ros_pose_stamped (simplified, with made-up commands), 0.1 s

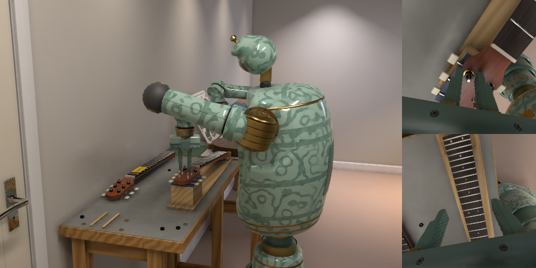R 339 -470 162, 0 0 -100, -100 1 0, 70. L 367 -53 128, 1 0 -100, -94 -34 -1, 20. Base. Camera -90 1447 606, 25 -94 -22, -97 -26 1
right_pose: {position: {x: 0.3394, y: -0.4697, z: 0.1624}, orientation: {x: 0.703, y: -0.712, z: 0.000, w: 0.002}}
right_gripper: {position: 0.0696}
left_pose: {position: {x: 0.3673, y: -0.0534, z: 0.1275}, orientation: {x: -0.820, y: 0.573, z: -0.003, w: 0.002}}
left_gripper: {position: 0.0201}
base: {forward: 0.0000, left: 0.0000, turn_left: 0.000}

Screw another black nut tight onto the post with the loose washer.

right_pose: {position: {x: 0.3395, y: -0.4697, z: 0.1623}, orientation: {x: 0.703, y: -0.712, z: 0.000, w: 0.002}}
left_pose: {position: {x: 0.3679, y: -0.0536, z: 0.1281}, orientation: {x: -0.922, y: 0.386, z: 0.000, w: 0.000}}
base: {forward: 0.0000, left: 0.0001, turn_left: 0.000}
